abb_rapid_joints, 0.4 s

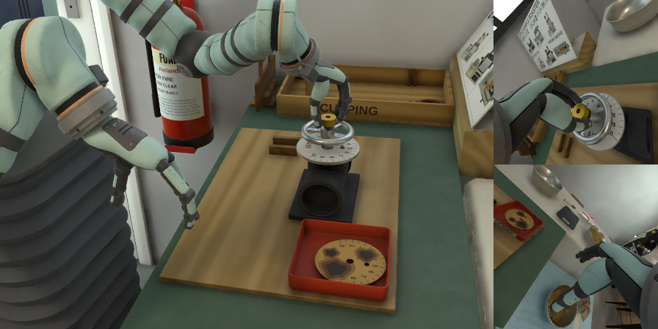R joints 31 32 -20 131 76 -140 97, 427 -178 236, 0 0 -100, 100 0 0, 81, tips 13 -10 103, 18 89 104, 3 90 105. L joints 40 19 -21 95 58 -153 139, 528 224 177, 0 0 -100, -56 -83 0, 32, tips 13 -17 105, 18 -61 106, 3 -62 105. Torso joints 312. Base. Camera 742 -618 599, -35 79 -51, 92 38 -5
T_ROB_R: MoveAbsJ [30.7,31.7,-20.0,131.0,76.3,-139.5,96.7], vmax, fine, tool0;
T_ROB_R: g_MoveTo 80.6;
T_ROB_R: Set_thumb [12.6,-10.3,103.3];
T_ROB_R: Set_index [17.8,89.0,104.3];
T_ROB_R: Set_middle [3.4,89.6,105.3];
T_ROB_L: MoveAbsJ [40.3,18.8,-21.5,94.7,57.7,-153.0,139.4], vmax, fine, tool0;
T_ROB_L: g_MoveTo 32.3;
T_ROB_L: Set_thumb [13.3,-16.6,104.9];
T_ROB_L: Set_index [18.0,-61.1,105.8];
T_ROB_L: Set_middle [3.1,-61.8,105.4];
Set_torso [312.0];
Set_base [0.0,0.0,0.0];

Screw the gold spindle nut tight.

T_ROB_R: MoveAbsJ [30.7,31.7,-20.0,131.0,76.3,-139.6,96.7], vmax, fine, tool0;
T_ROB_L: MoveAbsJ [40.2,21.3,-23.1,96.1,58.1,-149.4,136.3], vmax, fine, tool0;
T_ROB_L: g_MoveTo 20.0;
T_ROB_L: Set_thumb [12.3,-22.6,104.9];
T_ROB_L: Set_index [18.0,-54.1,105.8];
T_ROB_L: Set_middle [3.1,-56.9,105.4];
